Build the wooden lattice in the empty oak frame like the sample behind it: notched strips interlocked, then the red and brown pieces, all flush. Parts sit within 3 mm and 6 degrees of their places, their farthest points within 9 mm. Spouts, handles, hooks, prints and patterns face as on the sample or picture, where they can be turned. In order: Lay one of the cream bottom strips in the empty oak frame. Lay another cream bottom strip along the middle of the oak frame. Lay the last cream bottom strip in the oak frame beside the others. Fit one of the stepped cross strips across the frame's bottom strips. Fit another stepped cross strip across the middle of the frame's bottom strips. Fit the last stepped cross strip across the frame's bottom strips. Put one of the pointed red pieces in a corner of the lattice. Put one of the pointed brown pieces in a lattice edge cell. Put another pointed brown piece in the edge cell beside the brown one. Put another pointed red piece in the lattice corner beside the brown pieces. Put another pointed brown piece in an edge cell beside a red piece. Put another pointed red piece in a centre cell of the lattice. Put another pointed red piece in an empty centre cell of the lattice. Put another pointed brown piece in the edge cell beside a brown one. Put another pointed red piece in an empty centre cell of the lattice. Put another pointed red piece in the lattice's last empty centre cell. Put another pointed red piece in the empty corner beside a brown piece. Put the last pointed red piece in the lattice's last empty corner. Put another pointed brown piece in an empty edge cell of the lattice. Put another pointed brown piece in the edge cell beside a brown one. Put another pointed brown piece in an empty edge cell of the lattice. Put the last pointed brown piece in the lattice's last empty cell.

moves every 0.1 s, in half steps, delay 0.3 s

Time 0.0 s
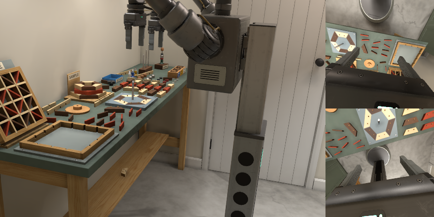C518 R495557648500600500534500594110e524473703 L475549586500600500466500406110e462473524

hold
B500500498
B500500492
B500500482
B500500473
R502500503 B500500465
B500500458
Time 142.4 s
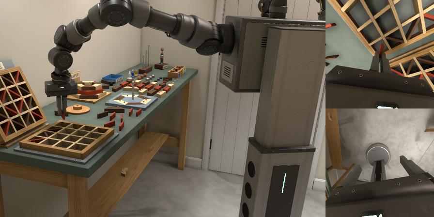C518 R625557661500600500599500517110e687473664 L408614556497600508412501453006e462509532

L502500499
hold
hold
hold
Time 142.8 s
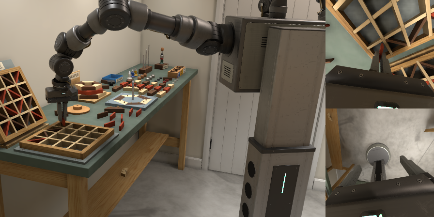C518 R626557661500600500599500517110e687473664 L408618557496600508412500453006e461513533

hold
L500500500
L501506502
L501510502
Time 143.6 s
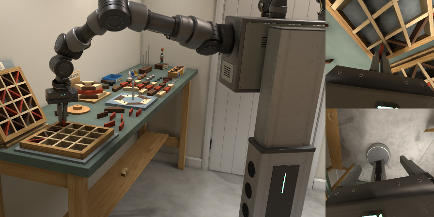C518 R625557661500600500599500517110e687473664 L408620557496600507412500453006e460514533

L499510503492500498500
L499512503493500497500
L498512501
L500512500499500498500
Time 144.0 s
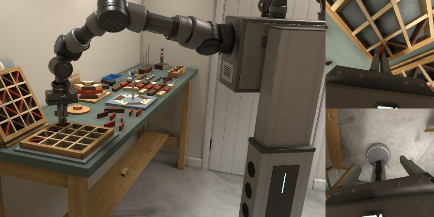C518 R626557661500600500599500517110e687473664 L408621556498600503412500453006e459515536

L500512500499500498500
L500510500497500499500
L500510500
L501510502
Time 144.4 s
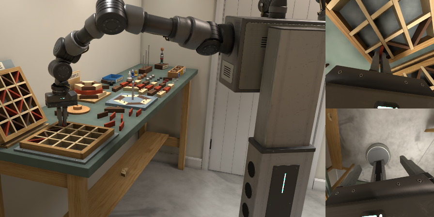C518 R625557661500600500599500517110e687473664 L408624556500600501411501454006e457517538

L500508500
hold
hold
hold
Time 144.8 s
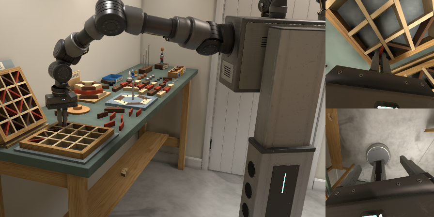C518 R626557661500600500599500517110e687473664 L408626556500600500412500453006e457518539

L497502499
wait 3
L498502501500500500510
L498502501500500500509
hold
hold
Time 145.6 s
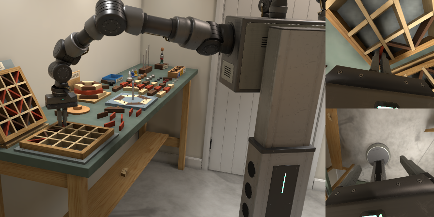C518 R626557661500600500599500517110e687473664 L408626556500600500411500454006e457518540

hold
L502498499
hold
hold
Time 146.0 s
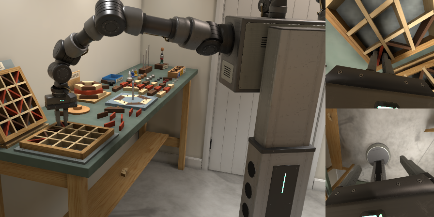C518 R625557661500600500599500517110e687473664 L408626556500600500411500454015e457518540

L500492500
L500466504
L499446510500508500500
L496452524500532500500
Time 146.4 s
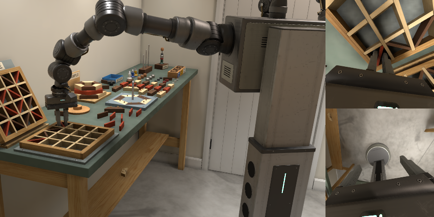C518 R626557661500600500599500517110e687473664 L408626556500600500411500454015e457518540

L492472539500556500503
L485490555500574500500
L480498561500582500500
L481502562500586500500
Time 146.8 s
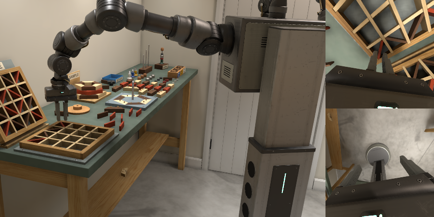C518 R626557661500600500599500517110e687473664 L407618558500600500408500462015e458514540

L482500561500584500500
L482498561500584500500
L482498561500586500500
L484502563500586500500
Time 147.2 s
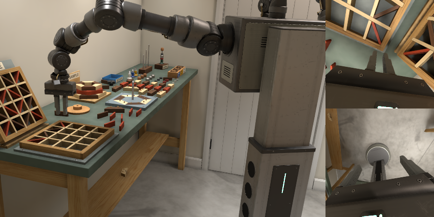C518 R625557661500600500599500517110e687473664 L404617570500600500401500516018e455514549

L482500561501584502500
L482500557501576502500
L483498551500570500500
L485500547500574500500
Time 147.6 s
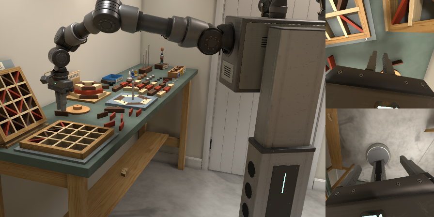C518 R626557661500600500599500517110e687473664 L400616583501600500428501569018e452518559

L487500546500580500500
L489504543501570502500
L489510538501552502500
L492516529500532500500
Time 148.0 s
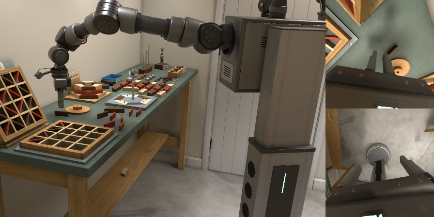C518 R625557661500600500599500517110e687473664 L397616593500600500473500596018e451519571

L493520519
L497518509
hold
L501502502
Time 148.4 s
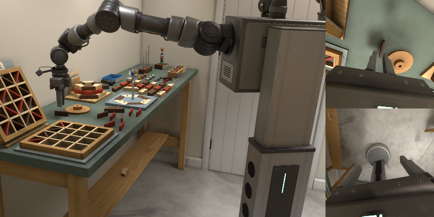C518 R626557661500600500599500517110e687473664 L395618601500600500512500599018e451520580

hold
hold
hold
hold
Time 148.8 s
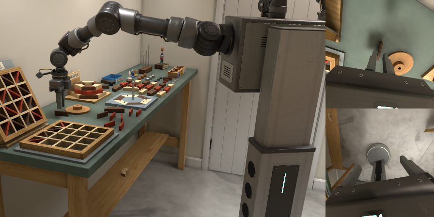C518 R625557661500600500599500517110e687473664 L394621602500600500513500599018e451521582

L501506497
L501512497
L502524499
L500530500
L502528499
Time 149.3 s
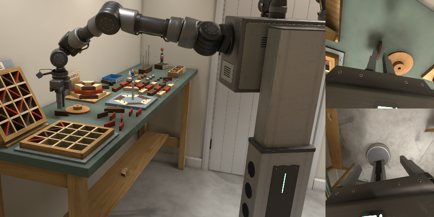C518 R625557661500600500599500517110e687473664 L394621602500600500513500599018e451522582

L500520500
L500510500
hold
hold
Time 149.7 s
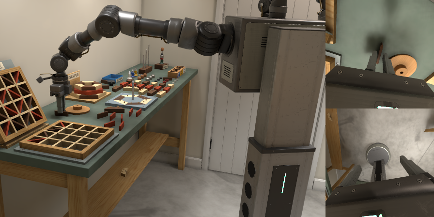C518 R625557661500600500599500517110e687473664 L394626602500600499513501599018e451525583

L502498499500500500482
hold
L500500500
hold
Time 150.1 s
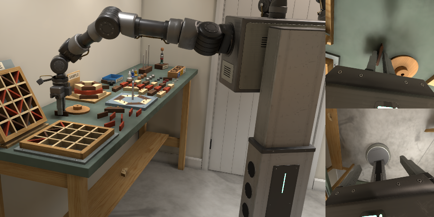C518 R625557661500600500599500517110e687473664 L394628602500600500513500599018e451526583

L500494500
L500468500
L501440494
L504430476503506501500
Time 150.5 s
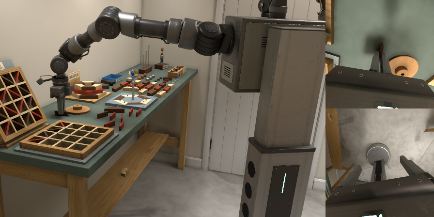C518 R626557661500600500599500517110e687473664 L394628602500600500513500599006e451526583

L509440451501514502500
L514464426501522502500
L515486412501528502500e508462428
L515500402501530502500
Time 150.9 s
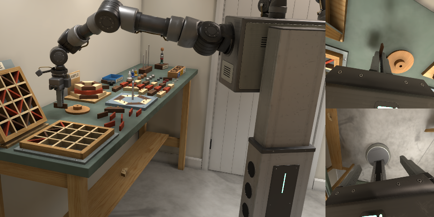C518 R625557661500600500599500517110e687473664 L394617599499600501516499599006e451519579

L516500392501532502500
L520498387501534502500
L520498383501536502500
L518498381499536503500
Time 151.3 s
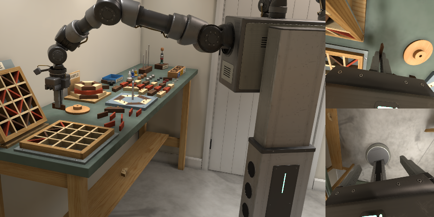C518 R625557661500600500599500517110e687473664 L398614581498600502535499594006e453511564

L518498384499534503500
L519498385501534502500
L518498384502534503500
L519500385502534503500
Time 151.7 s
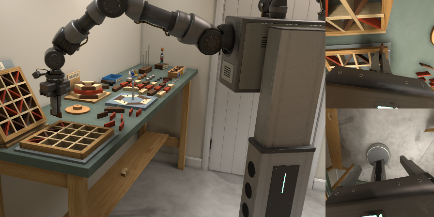C518 R626557661500600500599500517110e687473664 L402614558497600503557499582006e457505553

L519498385501534502500
L518498395501534502500
L514500410499534503500
L512506430499528503500
